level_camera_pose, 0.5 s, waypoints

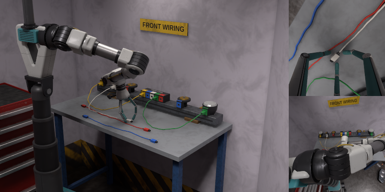R -104 869 2105, 18 98 3, 41 -11 90, 48, tips 0 -30 200, 26 15 199, -26 15 199. Base. Camera 885, 0 32 95, 100 0 0
R474717776518598503541489590048t500500500i500500500m500500500 B500500500

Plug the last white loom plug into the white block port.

R474718777522596486540504591030t500511498i491495499m509494499
